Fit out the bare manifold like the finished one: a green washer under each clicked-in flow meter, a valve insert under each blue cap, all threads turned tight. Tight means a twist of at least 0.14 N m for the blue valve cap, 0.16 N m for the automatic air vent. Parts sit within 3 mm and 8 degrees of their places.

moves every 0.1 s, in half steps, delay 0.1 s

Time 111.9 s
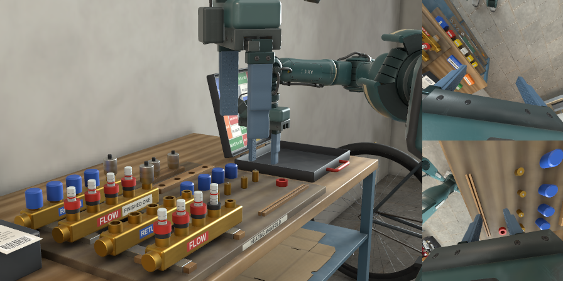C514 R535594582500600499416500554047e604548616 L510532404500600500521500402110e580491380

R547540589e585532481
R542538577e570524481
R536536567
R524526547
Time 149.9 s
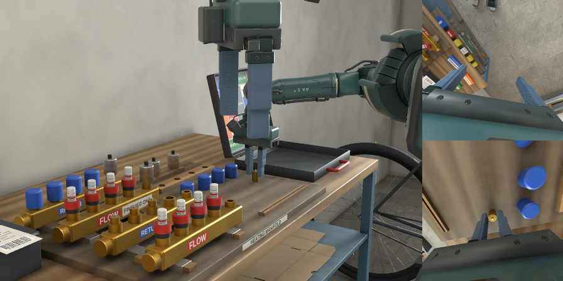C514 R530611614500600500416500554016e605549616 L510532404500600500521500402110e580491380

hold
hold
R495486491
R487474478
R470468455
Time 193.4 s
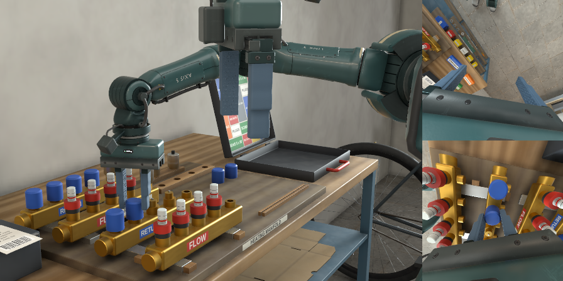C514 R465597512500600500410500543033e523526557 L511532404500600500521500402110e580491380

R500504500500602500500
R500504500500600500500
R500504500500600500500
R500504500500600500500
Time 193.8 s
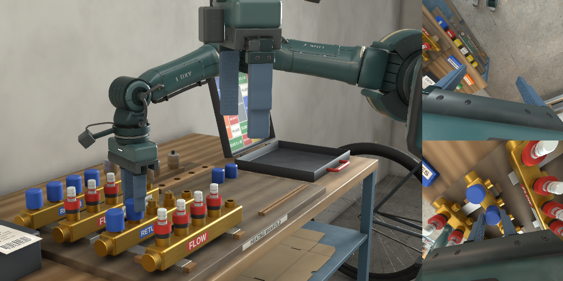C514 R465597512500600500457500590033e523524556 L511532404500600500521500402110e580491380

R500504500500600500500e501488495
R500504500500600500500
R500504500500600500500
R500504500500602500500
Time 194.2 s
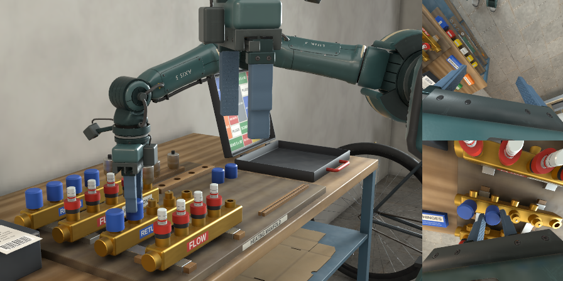C514 R465597512500600500531500595033e523522555 L511532403500600500521500402110e580491380

R500504500500600500500
R500504500500600500500
R500504500500600500500
R500504500500602500500e498504501
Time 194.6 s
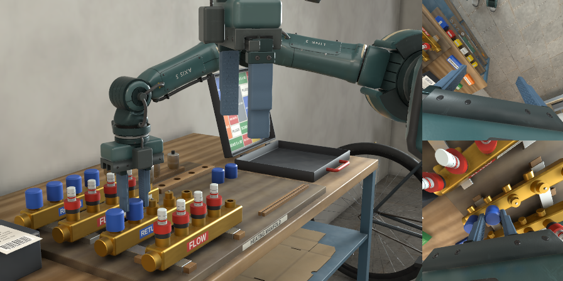C514 R465597512500600500588500547033e523520555 L511532404500600500521500402110e580491380

R500504500500600500500
R500504500500600500500
R500504500500596500500
R500504500500578500500
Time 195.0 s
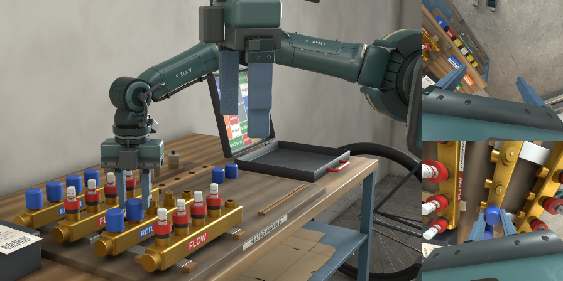C514 R465597512500600500594500466033e523520554 L511532404500600500521500402110e580491380

R500504500500554500500
R500504500500528500500
hold
hold
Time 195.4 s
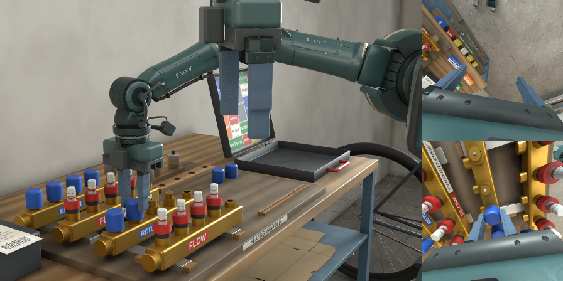C514 R465597512500600500582500443033e523519554 L511532404500600500521500402110e580491380

R500500500
hold
R500500500500500500500
hold
R500500500500500500510
R500502500500498500508
R500504500500494500500
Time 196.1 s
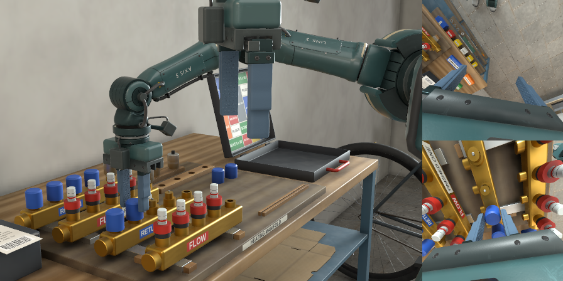C514 R465597512500600500582500443042e523519554 L510532404500600500521500402110e580491380

R500502500500472500500
R500500500500446500500
R500500500500422500500
R501500502500402500500
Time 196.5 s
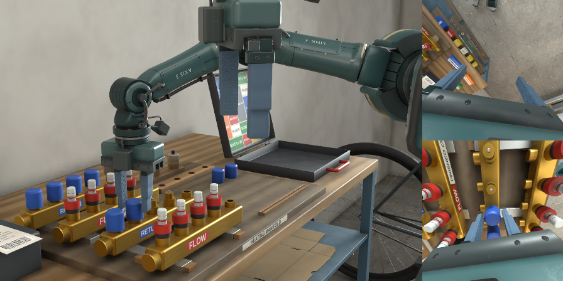C514 R465597512500600500599500487041e523521555 L510532404500600500521500402110e580491380

R499500503500392500500
R500500500500394500500
R500502500501394502500
R500502500501390502500
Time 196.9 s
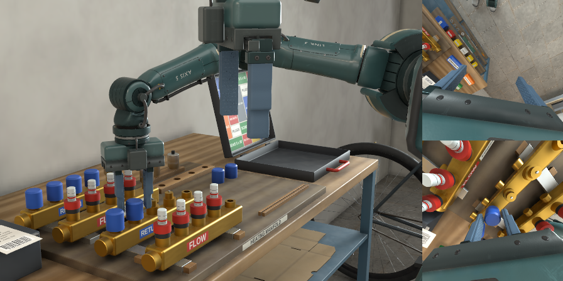C514 R465597512500600500584500555041e523523556 L510532404500600500521500402110e580491380

R500500500500392500500
R500500500500392500500
R500500500500392500500e500500500
R500500500500392500500
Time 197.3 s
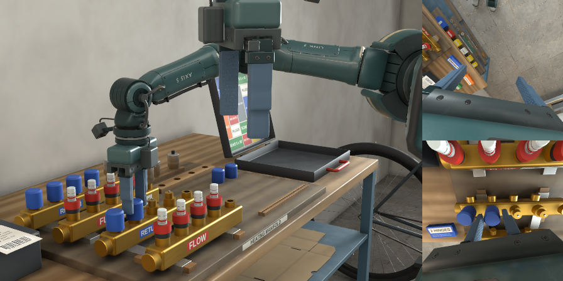C514 R465597512500600500507500600041e523525557 L510532404500600500521500402110e580491380

R500498500500392500500
R501502502500394500500
R500500500500392500500
R500500500500392500500
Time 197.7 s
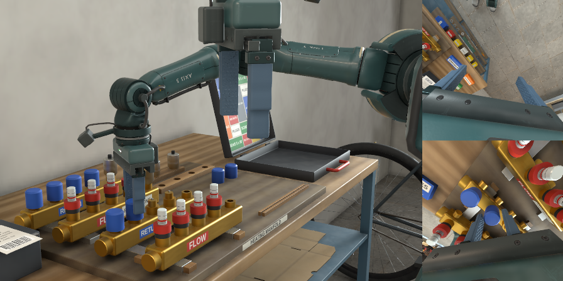C514 R465597512500600500440500580041e523527558 L510532404500600500521500402110e580491380

R500500500500392500500
R500500500500392500500
R500500500500392500500
R500500500500394500500
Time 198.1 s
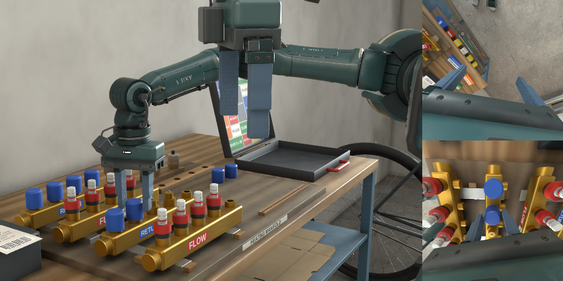C514 R465597512500600500400500501041e523529558 L510532404500600500521500402110e580491380

R500500500500392500500e500500500
R500500500500392500500
R500500500500392500500
R500502500500392500500
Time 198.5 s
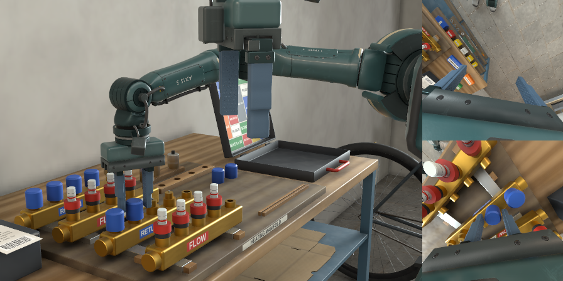C514 R465597512500600500431500428041e523529559 L510532404500600500521500402110e580491380

R498500501500390500500
R500500500500392500500
R501500502500394500500
R500500500500394500500
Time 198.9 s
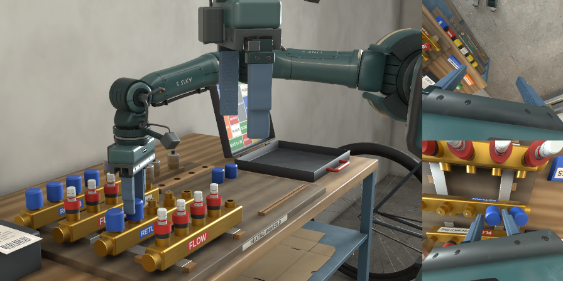C514 R465597512500600500494500400041e523531559 L510532404500600500521500402110e580491380

R500500500500412500500
R500500500500436500485e498496497
R500500500500462500500
hold
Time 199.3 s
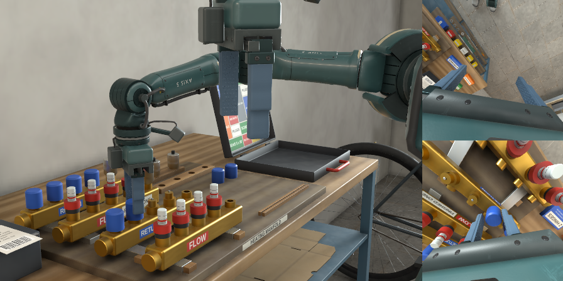C514 R465597512500600500544500410033e523531559 L510532403500600500521500402110e580491380

R499500503500520500500
R499500503500552500500
R499500503500580500492
R499500503500600500500
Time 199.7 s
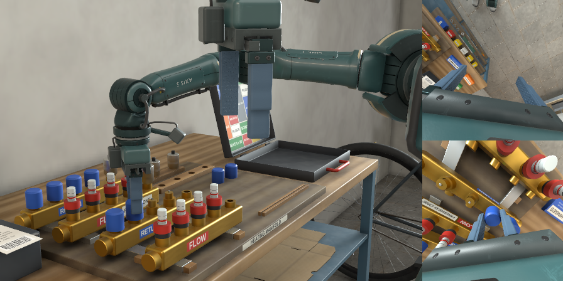C514 R465597512500600499512499401033e523531559 L510532403500600500521500402110e580491380

R499500503502610499500
R499500503502614499500
R499500503500612500500e499492498
R499500505500612500500
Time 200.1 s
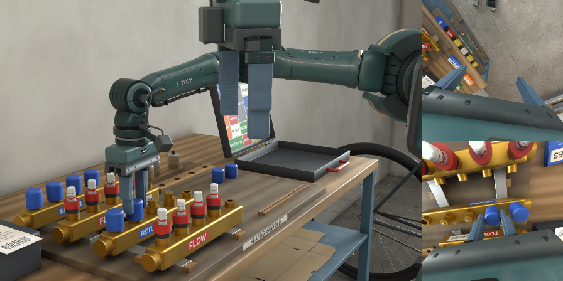C514 R465597512500600499428500431032e523530559 L510532403500600500521500402110e580491380

R499500505502612499500
R500500504502612499500
R500500504500612500500
R500500504502612499500e502486496
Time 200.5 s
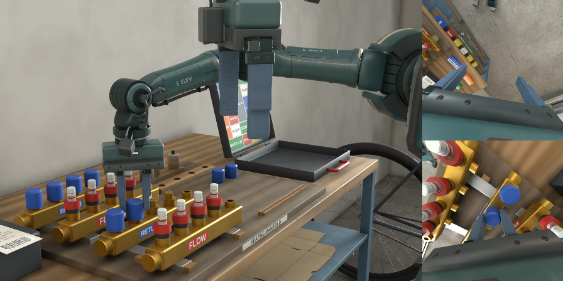C514 R465598512500600499400500497032e523529559 L510532403500600500521500402110e580491380

R500500504502612499500
R500500504500610500500
R501500506500612500500
R503500505502612499500
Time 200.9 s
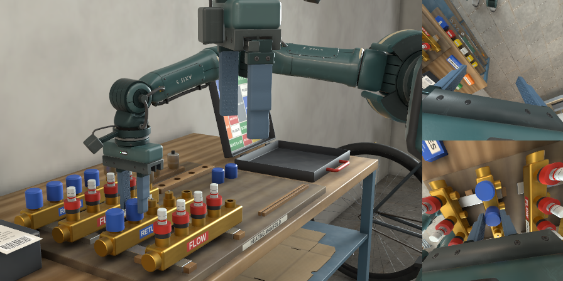C514 R465598512499600500430500571032e523527558 L510532403500600500521500402110e580491380

R502500503501612497500
R502500503499612498500
R502500503500612500500
R502500503500612500500e502488499
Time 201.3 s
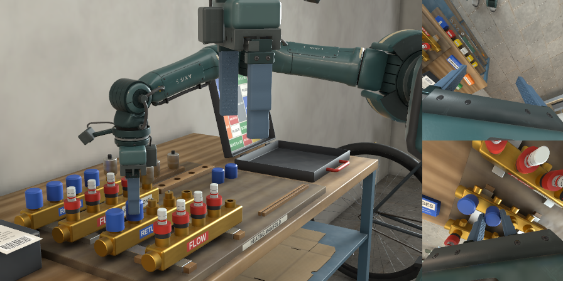C514 R465598512499600500505500600032e523526557 L510532403500600500521500402110e580491380

R502500503499612498500
R504500502499610498500
R503500501500612500500
R503500501500610500500
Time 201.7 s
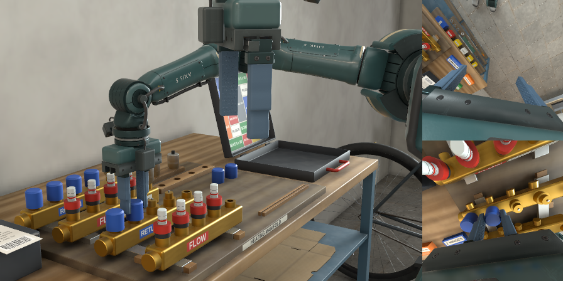C514 R465598512500600500577500563032e523524556 L510532404500600500521500402110e580491380

R501500502500610500500e503482493
R501500502500612500500
R501500502500612500500
R500498500500610500500
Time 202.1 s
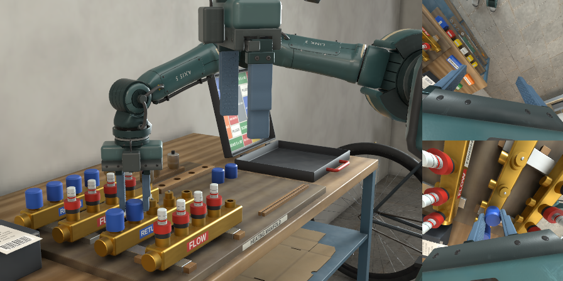C514 R465598512500600500597500476032e523521555 L510532404500600500521500402110e580491380

R500498500500590500500
R500498500501564502500
R500498500501534502500
R498498501500514500500
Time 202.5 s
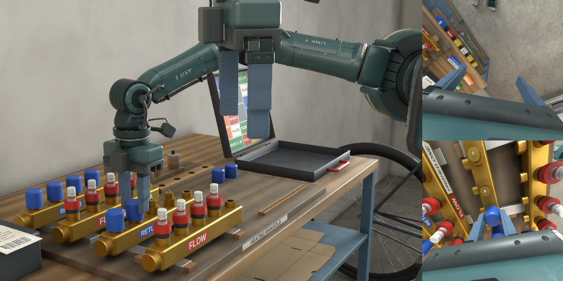C514 R465598512500600500579500439032e523520554 L510532404500600500521500402110e580491380

hold
hold
R498498501501496502510
R498498501501490502508
